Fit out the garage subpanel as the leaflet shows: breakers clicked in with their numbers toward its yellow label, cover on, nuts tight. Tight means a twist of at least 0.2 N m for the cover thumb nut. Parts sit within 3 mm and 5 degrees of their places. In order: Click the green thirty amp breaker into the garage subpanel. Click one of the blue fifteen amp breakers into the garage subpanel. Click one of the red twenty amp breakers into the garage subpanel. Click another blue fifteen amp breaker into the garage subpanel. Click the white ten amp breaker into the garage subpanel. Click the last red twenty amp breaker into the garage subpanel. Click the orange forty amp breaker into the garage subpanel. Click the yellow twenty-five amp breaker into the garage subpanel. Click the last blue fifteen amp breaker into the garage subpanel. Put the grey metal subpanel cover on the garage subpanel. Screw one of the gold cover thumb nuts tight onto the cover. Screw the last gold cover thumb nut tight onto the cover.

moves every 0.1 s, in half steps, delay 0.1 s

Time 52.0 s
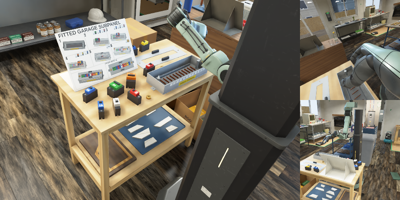C540 R572631548503571571600500496057t520504649i519608650m508553590r487548580e598622449

B506499524
R501502502 B508499532
B510499538
B511500545
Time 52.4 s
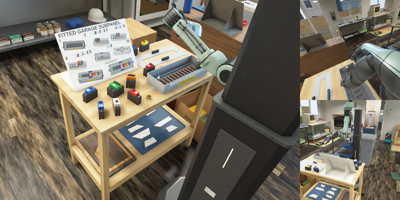C540 R564631547497571571600500503057t520504649i519608650m508553590r487548580e596622450

B512500551
R500500500 B514500556
B516500561
B517500565
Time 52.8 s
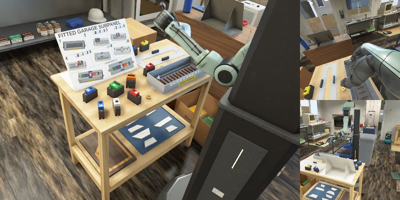C540 R546631541487571570598500518057t520504649i519608650m508553590r487548580e594622451

B517500569
R499500498 B517501571
B518501572
B518501572
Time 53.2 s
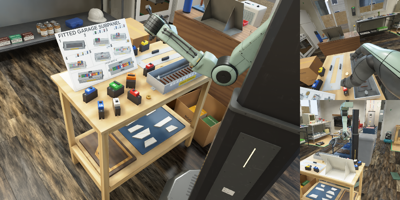C540 R525631530473571566593500537057t520504649i519608650m508553590r487548580e590622451

B518501572
B517501570
B517501568
B516501564
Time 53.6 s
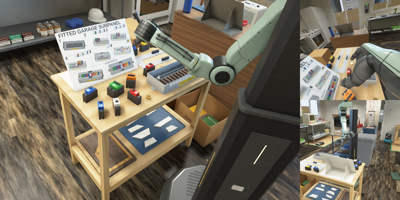C540 R507631515461571559583500555057t520504649i519608650m508553590r487548580e586622450

B515501560
B514501555
B513501549
B511500542
